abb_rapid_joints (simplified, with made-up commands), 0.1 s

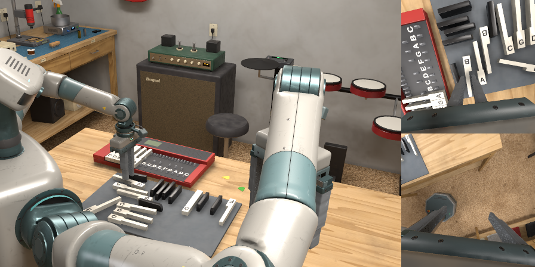R joints 165 72 -128 109 -58 115 -142, 387 -479 1272, 0 0 -100, 0 -100 0, 128. L joints 102 60 -114 112 -90 74 -15, 541 362 910, 0 0 -100, -92 -39 0, 21. Torso joints 708. Base. Camera -162 -900 1776, 57 69 -44, 78 -63 2
T_ROB_R: MoveAbsJ [164.8,71.6,-127.8,109.3,-58.3,115.4,-142.5], v10, fine, tool0;
T_ROB_R: g_MoveTo 128.0;
T_ROB_L: MoveAbsJ [101.6,60.0,-114.2,112.5,-90.3,74.5,-15.4], v10, fine, tool0;
T_ROB_L: g_MoveTo 21.3;
Set_torso [707.7];
Set_base [0.0,0.0,0.0];

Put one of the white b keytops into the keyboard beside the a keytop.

T_ROB_L: MoveAbsJ [100.4,59.8,-114.5,112.2,-91.3,73.4,-15.3], v50, fine, tool0;
